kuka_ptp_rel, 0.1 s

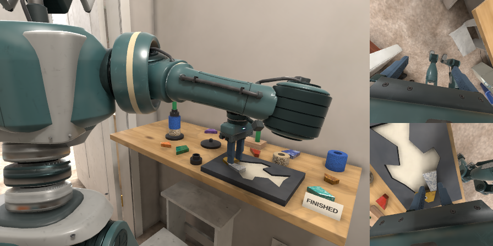R joints 105 121 -113 131 -103 87 -33, 209 -464 51, 0 0 -100, -70 71 0, 32. L joints 108 61 -98 130 -78 91 -109, 340 220 172, 0 0 -100, 4 -100 0, 110. Torso joints 408. Base. Camera -443 -354 357, 96 8 -28, 9 -100 1

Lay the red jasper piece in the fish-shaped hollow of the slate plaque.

R: PTP_REL {A1 0.30, A2 -1.84, A3 0.52, A4 -2.58, A5 1.18, A6 -0.28, A7 -1.86}
R: GRIP(54.2)
